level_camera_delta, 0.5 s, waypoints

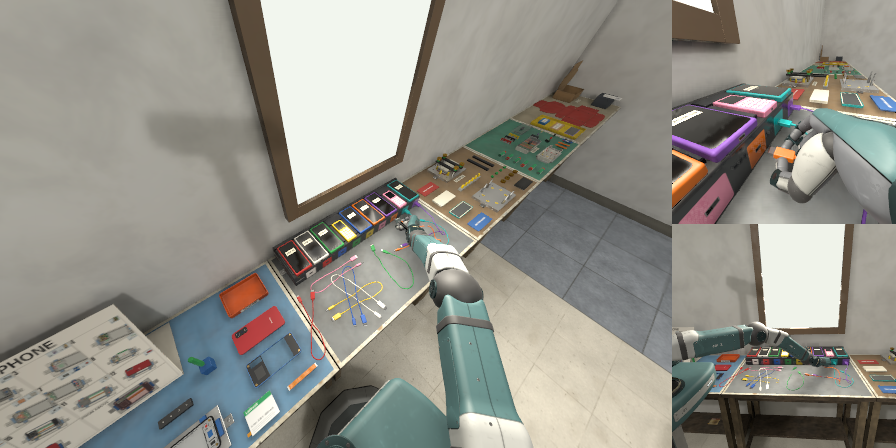R 299 803 680, -40 73 55, 76 -6 64, 3, tips 16 34 106, 19 58 109, 7 46 62. Base. Head 52 50. Camera 825, 0 77 64, 100 0 0

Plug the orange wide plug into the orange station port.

R487509519505507513497t502511494i502486492m500500499 B500500500
